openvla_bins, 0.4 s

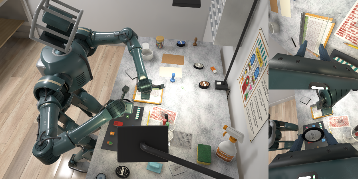R -47 74 1126, 14 -3 99, 98 13 -13, 69. L 78 17 1361, 11 17 98, -14 98 -16, 41. Base. Camera 1086, -2 -68 -73

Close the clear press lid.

128 128 128 128 128 128 144 128 149 144 113 126 130 94 128 128 128
